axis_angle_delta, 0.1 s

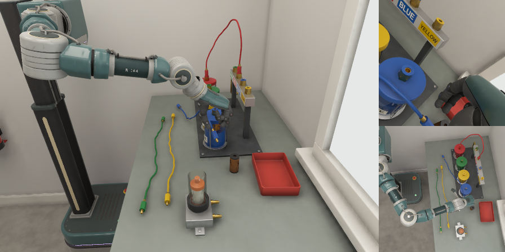R 617 -364 954, 2 4 -100, 96 29 3, 31, tips 15 24 125, 24 70 125, 6 69 125, -10 40 66, -21 39 59. Base. Camera 539 -1080 1356, 0 87 -49, 100 -2 -5

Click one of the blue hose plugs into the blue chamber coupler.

position: -0.1 0.1 -1.2; rotation: 0.75 -0.02 -0.66 0.7; gripper: 3.1; thumb: 0.0 0.0 0.0; index: 0.0 0.0 0.0; middle: 0.0 0.0 0.0; ring: 0.0 0.0 0.0; little: 0.0 0.0 -0.1
base: 0.0 0.0 0.0
